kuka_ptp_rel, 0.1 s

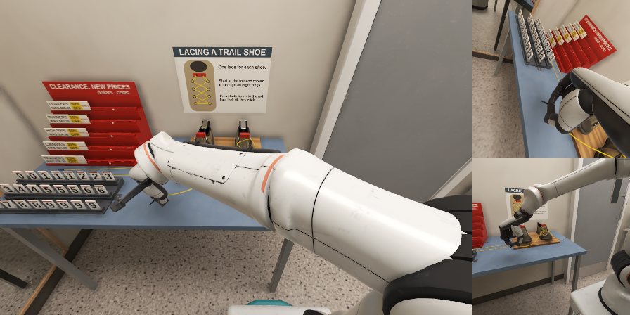R joints -50 -6 116 -19 35 -4, 415 419 98, 11 -2 -99, 65 76 5, 0, tips 24 58 155, 27 75 157, 10 64 89, -14 61 80, -31 59 72. Torso joints 309. Base. Camera 26 159 587, 78 1 -63, 2 -100 0

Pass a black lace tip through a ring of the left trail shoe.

PTP_REL {A1 -0.30, A2 0.74, A3 -1.21, A4 -5.98, A5 3.49, A6 9.03}
